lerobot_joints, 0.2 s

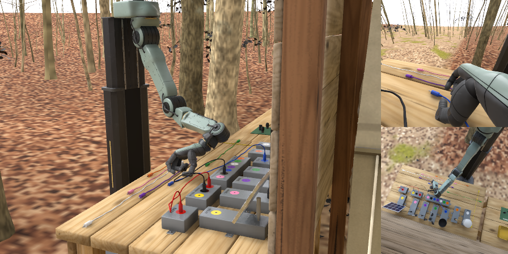R joints 7 30 55 -48 -107 157, 574 -254 31, 15 -56 -82, -93 -37 8, 15, tips 22 32 128, 23 81 131, 8 52 89, -13 48 79. Torso joints 688. Base. Camera 1784 -1373 625, -69 69 -23, 71 71 -2
{"j1.pos": 6.7, "j2.pos": 29.6, "j3.pos": 54.9, "j4.pos": -48.3, "j5.pos": -107.2, "j6.pos": 157.1, "grip.pos": 13, "thumb_x.pos": 22.2, "thumb_y.pos": 32.1, "thumb_z.pos": 128.5, "index_x.pos": 23.1, "index_y.pos": 80.6, "index_z.pos": 130.5, "middle_x.pos": 8.3, "middle_y.pos": 52.1, "middle_z.pos": 89.3, "ring_x.pos": -13.4, "ring_y.pos": 48.1, "ring_z.pos": 79.5, "t1.pos": 687.7, "forward.pos": 0.0, "left.pos": 0.0, "turn_left.pos": 0.0}

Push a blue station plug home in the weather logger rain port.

{"j1.pos": 8.6, "j2.pos": 31.0, "j3.pos": 51.3, "j4.pos": -48.0, "j5.pos": -105.3, "j6.pos": 158.5, "grip.pos": 9, "thumb_x.pos": 22.2, "thumb_y.pos": 34.6, "thumb_z.pos": 128.0, "index_x.pos": 23.2, "index_y.pos": 78.1, "index_z.pos": 130.0, "middle_x.pos": 8.3, "middle_y.pos": 52.6, "middle_z.pos": 88.8, "ring_x.pos": -13.4, "ring_y.pos": 48.1, "ring_z.pos": 79.6, "t1.pos": 687.7, "forward.pos": 0.0, "left.pos": 0.0, "turn_left.pos": 0.0}
